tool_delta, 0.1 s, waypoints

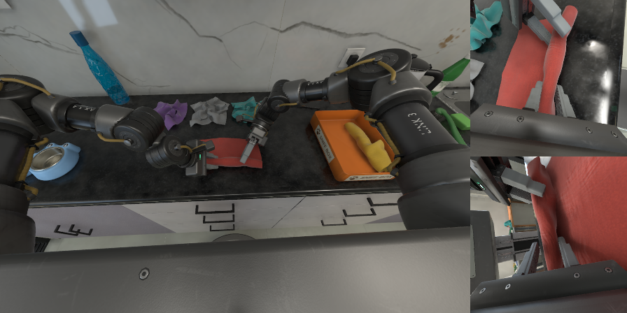R 29 493 319, -46 50 -73, -3 81 58, 38. L -77 497 308, 48 80 35, 4 38 -93, 26. Base. Head -3 56. Camera 528, 0 83 56, 100 0 0

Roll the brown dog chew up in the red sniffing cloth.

R500499498487500492501 L500500500499500499496 B500500499 E499500
